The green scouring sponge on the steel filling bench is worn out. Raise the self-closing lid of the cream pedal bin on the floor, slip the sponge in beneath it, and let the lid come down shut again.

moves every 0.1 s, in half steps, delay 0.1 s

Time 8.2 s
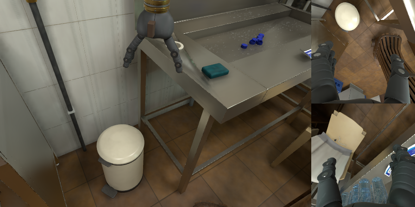C544 R738562411500600500403500524126t500425645i523574647m500574647r477574647e697507336 L508573368500600500597500476126t500576645i523426647m500426647r477426647e448475322

hold
Li500498499r500498499
Li500490495r500490495
Li500486493r500486493
Li500480489r500480489
Li500484491r500484491
Li500487491r500487491
Li500491492r500491492
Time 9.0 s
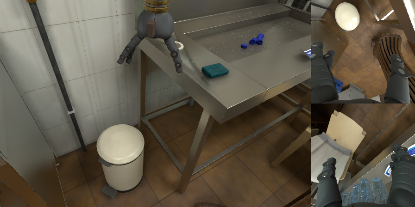C544 R738562411500600500403500524126t500425645i523574647m500574647r477574647e697507336 L508573368500600500597500476126t500576645i523407637m500426647r477407637e448475322

hold
Lt500499500m500501500
L506502504502504496500t500491500m500509500
L515506509503510492500t500488500m500512500
L523510514505518488500t500489500m500511500
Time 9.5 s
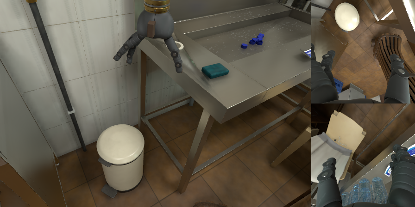C544 R738562411500600500403500524126t500425645i523574647m500574647r477574647e697507336 L509573369501600500597499475126t500574645i523398629m500428647r477398629e448476321

L532514520509524481500t500491499m500511499
L538514521510526479500t500492500m500504500
L542514523513526481500t500493500m500504500
L544512525515526481500t500503500i500500501m500504500r500500501
L544510525515526481500t500500501i500501502m500511501r500501502
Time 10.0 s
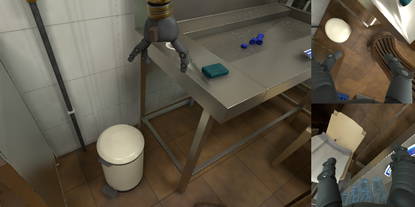C544 R738562411500600500403500524126t500425645i523574647m500574647r477574647e697507336 L518577374518598506588487454099t500559645i523398629m500442647r477398629e453491311

L544510525517526483500t500499499i500500501m500502500r500500501
L546508527519524483500t500495499
L548506526519524483500t500496500m500502500
L548504526519524485500t500498500i500499499m500498500r500499499
L550504526521524484500t500499500
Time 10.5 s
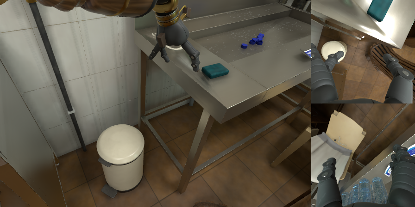C544 R738562411500600500403500524126t500425645i523574647m500574647r477574647e697507336 L531579381536592515571483432092t500557645i523399630m500447647r477399630e462507304

L552502526523522484500
L552498528523522486500
L554496528525522486500
L554496526525520486500
L552494526523518488500
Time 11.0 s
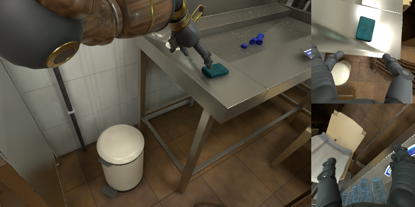C544 R738562411500600500403500524126t500425645i523574647m500574647r477574647e697507336 L546579389552582524552491415092t500556645i523399630m500446647r477399630e475521300

L544494521519514491500
L531494516516510493500
L517496509510506497500
L506498504
hold
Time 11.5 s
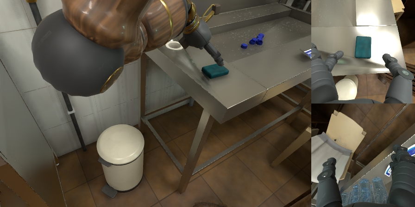C544 R738562411500600500403500524126t500425645i523574647m500574647r477574647e697507336 L556578395561573529541502409092t500556645i523399630m500446647r477399630e485529300

hold
L506526502t500495500m500504500
L512554505m500509500
L516570505500498498500m500504500
L516572505m500504500
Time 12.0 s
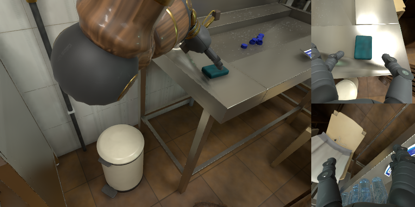C544 R737562411500600500403500524126t500425645i523574647m500574647r477574647e697507336 L557584396561573530541502409087t500553645i523399630m500449647r477399630e491532299

L510554503t500498500m500503500
L504532500
L500514500t500497500
Lt500496500
Lt500499500i500499499m500503500r500499499
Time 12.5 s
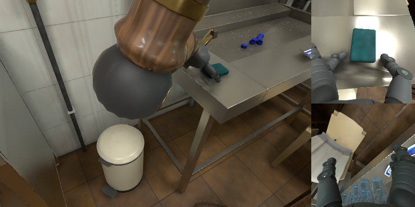C544 R738562411500600500403500524126t500425645i523574647m500574647r477574647e697507336 L560596396562573530542502409079t500551645i523399630m500454647r477399630e500536298

Lt500495500i500501500m500509499r500501500
Lt500492500i500499499m500507500r500499499
Lt500489500i500498498m500507500r500498498
Lt500489500m500505500
Lt500490500m500505500
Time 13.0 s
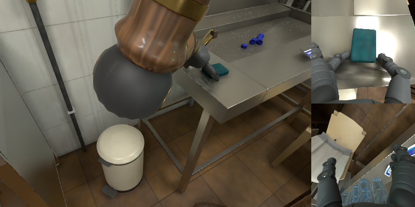C544 R738562411500600500403500524126t500425645i523574647m500574647r477574647e697507336 L560596396562573530542502409064t500543645i523401632m500462647r477401632e500536298

Lt500491500m500505500
L500500500t500491500m500505500
Lt500492500m500505500
Lt500491499m500505500
Lt500490499m500505500
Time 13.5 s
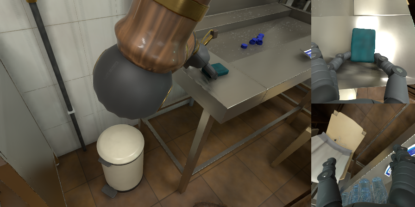C544 R738562411500600500403500524126t500425645i523574647m500574647r477574647e697507336 L560596396562573530542502409049t500533646i523401632m500466647r477401632e500536298

Lt500489498m500505500
Lt500489498m500505500
Lt500489497m500506500
Lt500496499
Lt500501500
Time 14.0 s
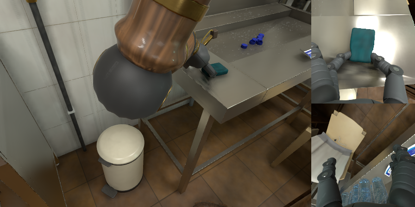C544 R738562411500600500403500524126t500425645i523574647m500574647r477574647e697507336 L560596396562573530542502409038t500523644i523401632m500467648r477401632e500536298

Lm500507499
L500486500
L498460500m500507499
L490442503502508506500t500499500
L476438506507518512500m500506499
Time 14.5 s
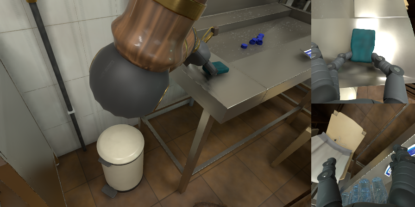C544 R738562411500600500403500524126t500425645i523574647m500574647r477574647e697507336 L560593397562573530542502409038t500526645i523400632m500470648r477400632e498536298

L465448509511526515500m500506499
L461464511513528517500m500506499
L463474511511530517500m500506499
L463476509511530517500
L461476509511530517500
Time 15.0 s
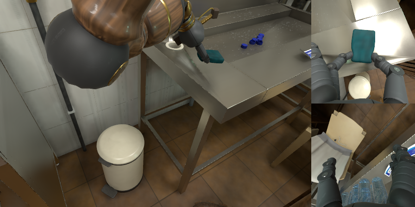C544 R737562411500600500403500524126t500425645i523574647m500574647r477574647e697507336 L551581399557579524519515403037t500527645i523400632m500471648r477400632e485529306

R500498498 L461474509511528517500
L461472509509528517500
L461472509509530517500
L461472509509530517500
L461470509507530518500
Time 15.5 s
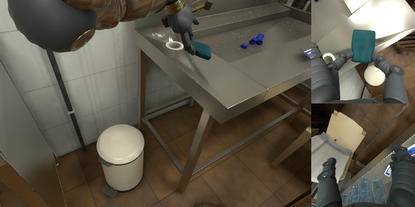C544 R737562411500600500403500524126t500425645i523574647m500574647r477574647e697508336 L541574401550585518492525403037t500527645i523400632m500472648r477400632e474520314

L460470507507530518500
L460470507507530518500
L460478505507532518500
L458492503507532516500
L458510501507530516500
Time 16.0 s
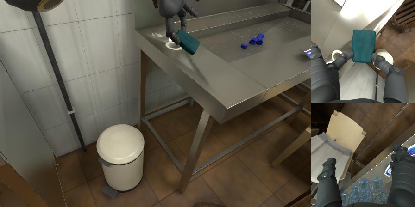C544 R738562411500600500403500524126t500425645i523574647m500574647r477574647e697508336 L530567403539591512461528413037t500527645i523400632m500472648r477400632e466511321

L456524499507530516500
L456530499505532516500
L454532497505532516500
L454532495505532516500
L453532493503532516500
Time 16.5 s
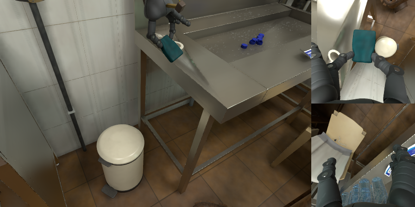C544 R738562411500600500403500524126t500425645i523574647m500574647r477574647e697508336 L516572403527596507430525433037t500527645i523400632m500472648r477400632e464509321

L455532491501532514500
L455530491501532514500
L455528489499534514500
L455528487499534512500
L453528487499532512500
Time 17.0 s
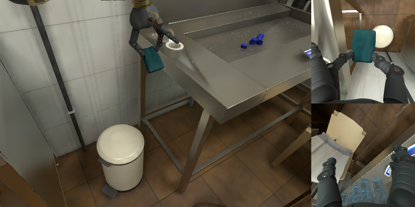C544 R738562411500600500403500524126t500425645i523574647m500574647r477574647e697508336 L504581400516599501410515459037t500527645i523400632m500472648r477400632e465510320

L453526485497532512500
L455526483495534510500
L455526483495534510500
L454524481493534511500
L454522479493534509500
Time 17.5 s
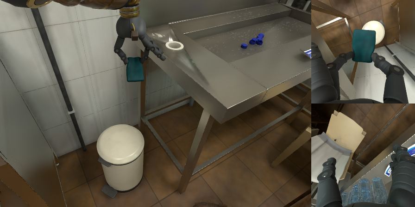C544 R738562411500600500403500524126t500425645i523574647m500574647r477574647e697508336 L492588396506600495401506486037t500527645i523400632m500472648r477400632e465510319

L454522479493534509500
L454520477491532509500
L454520477488532507500
L456520477488534507500
L458518475488534507500
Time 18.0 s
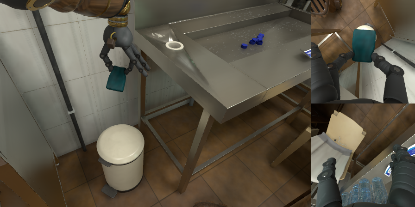C544 R738562411500600500403500524126t500425645i523574647m500574647r477574647e697508336 L478595390495599486402498521037t500527645i523400632m500472648r477400632e465510318

L458516473488532505500
L458516473486532503500
L460514473486530503500
L466512478488524503500
L475508484492518503500
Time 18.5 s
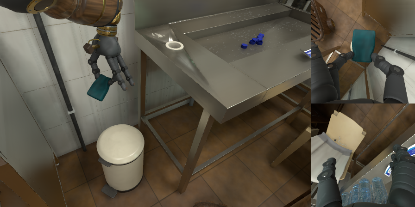C544 R738562411500600500403500524126t500425645i523574647m500574647r477574647e697508336 L466600383486596477413499550037t500527645i523400632m500472648r477400632e465511317

L487504489494510502500
L494500494498504502500
hold
hold
hold
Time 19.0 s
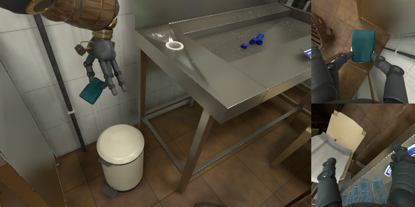C544 R738562411500600500403500524126t500425645i523574647m500574647r477574647e697508336 L462601380482595475418500558037t500527645i523400632m500472648r477400632e465511317

R500502500 L502502500
R500508500e500508500 L502508500e500508500
R500514500e500516500 L500514500e498516500
R500522500e500526500 L500522500e498522500
R500530500e500532500 L500530500e498530500
R500538500e500540500 L500538500e500538500
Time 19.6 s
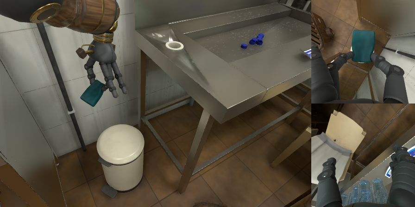C544 R738565411500600500403500524126t500425645i523574647m500574647r477574647e697511336 L463604380482595475418500557037t500527645i523400632m500472648r477400632e466514317

R500544500e500542500 L500544500e502544500
R500552500e498542500 L500552500e506550502
R500552500e498542500 L500552500e508550501
R500544498e500542500 L500544500e502544500
R500538498e500542498 L500540500e498540500
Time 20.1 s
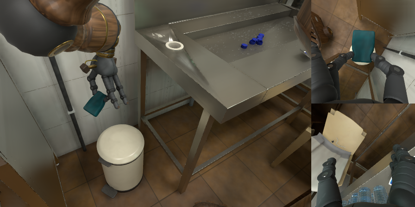C544 R738578411500600500403500524126t500425645i523574647m500574647r477574647e696522336 L463617380482595475418500557037t500527645i523400632m500472648r477400632e467527317

R500540498e500542500 L500540500e498540500
R500542498e500542500 L500540500e500540500
R500538500e500540500 L500538500e498538500
R500540500e500540500 L500540500e498540500
R500538500e500542500 L500540500e498540500
